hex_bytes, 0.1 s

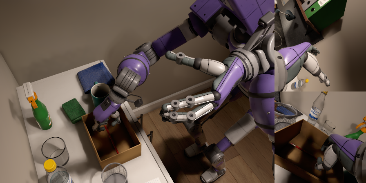R -114 842 497, 3 100 -6, -89 0 -46, 15, tips 17 25 106, 17 66 108, 7 44 74, -10 40 66. L 58 350 303, -99 -1 11, 11 -13 99, 96, tips 15 12 123, 21 -106 124, 4 -106 125, -13 -107 122. Camera 1690, 0 78 62, 100 0 0

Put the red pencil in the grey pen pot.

7FB800819800800800E278007ED7FC800800800800800800800800800800800800800800800000800800800800800800800800800800800800
